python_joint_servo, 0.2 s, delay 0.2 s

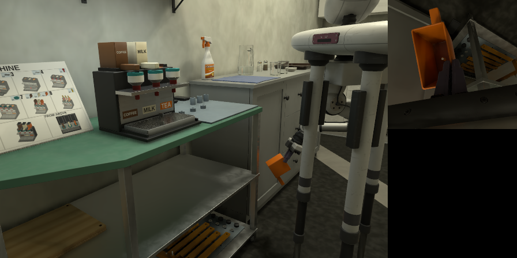R joints 90 70 -119 134 67 -60 -38, 548 22 472, 14 44 -89, -99 11 -10, 2. Torso joints 384. Base. Camera -873 785 1103, 95 -16 -27, -17 -98 -3
arm.servo_j([1.578, 1.219, -2.081, 2.337, 1.168, -1.043, -0.661])
arm.gripper.move(0.002)
torso.move(0.384)
base.move(0.000, 0.000, 0.000)

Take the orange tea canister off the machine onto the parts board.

arm.servo_j([1.581, 1.214, -2.090, 2.331, 1.161, -1.037, -0.667])
arm.gripper.move(0.000)
torso.move(0.424)
